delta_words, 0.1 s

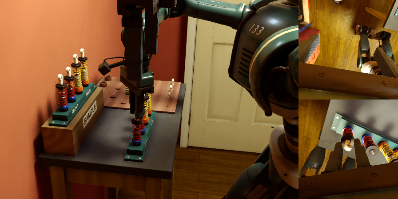R -30 424 812, 0 100 -1, -47 0 88, 24. L -6 159 479, 0 100 0, 19 0 98, 110. Base. Camera 547, 1 43 90, 100 -1 0

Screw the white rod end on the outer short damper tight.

R right 0 ccw 25 L right 0 B500500500
